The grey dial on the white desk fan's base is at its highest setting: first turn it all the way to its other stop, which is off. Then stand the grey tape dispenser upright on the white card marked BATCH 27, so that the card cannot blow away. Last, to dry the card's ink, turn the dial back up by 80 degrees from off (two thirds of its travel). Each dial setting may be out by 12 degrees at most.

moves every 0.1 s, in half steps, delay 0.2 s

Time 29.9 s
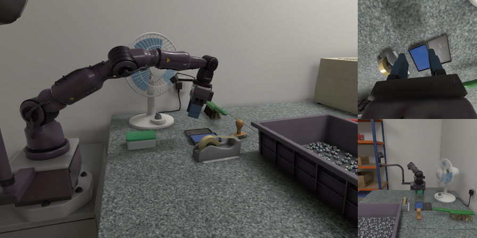C518 R510564457466594500501500600048e462515420

R456496571503518530500
R456496571504518529500
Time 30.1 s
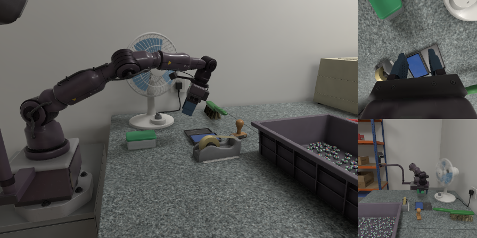C518 R505564465456590503507500600048e463518425

R459494568505518526500
R461494564505516526500
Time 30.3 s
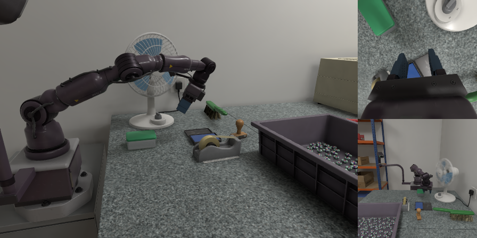C518 R500563473446584508514500599048e464520428

R464494559505514524500
R472498549504512519500
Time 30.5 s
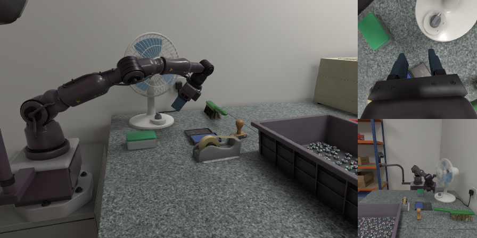C518 R495562482437576514522500598048e464523431

R481498534505510514500
R490498517
